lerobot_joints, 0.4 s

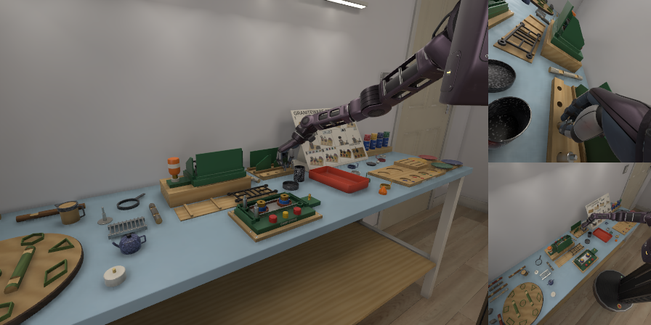R joints 45 41 -47 40 95 -46 -60, 569 -352 43, 1 0 -100, 85 53 0, 4, tips 13 30 105, 20 46 105, 5 47 105, -8 36 48, -18 35 43. Torso joints 752. Base. Camera 182 565 355, 52 -80 -29, -84 -55 -1
{"j1.pos": 44.6, "j2.pos": 40.9, "j3.pos": -47.3, "j4.pos": 39.6, "j5.pos": 95.3, "j6.pos": -46.1, "j7.pos": -60.0, "grip.pos": 5, "thumb_x.pos": 12.7, "thumb_y.pos": 29.7, "thumb_z.pos": 104.5, "index_x.pos": 19.8, "index_y.pos": 45.9, "index_z.pos": 104.8, "middle_x.pos": 4.8, "middle_y.pos": 47.4, "middle_z.pos": 105.2, "ring_x.pos": -8.3, "ring_y.pos": 35.7, "ring_z.pos": 48.1, "little_x.pos": -18.2, "little_y.pos": 34.6, "little_z.pos": 43.5, "t1.pos": 752.0, "forward.pos": 0.0, "left.pos": 0.0, "turn_left.pos": 0.0}

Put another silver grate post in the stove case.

{"j1.pos": 43.7, "j2.pos": 44.9, "j3.pos": -48.9, "j4.pos": 49.0, "j5.pos": 92.6, "j6.pos": -45.8, "j7.pos": -51.6, "grip.pos": 0, "thumb_x.pos": 12.7, "thumb_y.pos": 38.7, "thumb_z.pos": 101.5, "index_x.pos": 19.0, "index_y.pos": 42.5, "index_z.pos": 103.5, "middle_x.pos": 4.7, "middle_y.pos": 42.5, "middle_z.pos": 102.6, "ring_x.pos": -8.2, "ring_y.pos": 35.8, "ring_z.pos": 47.9, "little_x.pos": -17.7, "little_y.pos": 34.7, "little_z.pos": 43.9, "t1.pos": 752.0, "forward.pos": 0.1, "left.pos": 0.2, "turn_left.pos": 0.0}
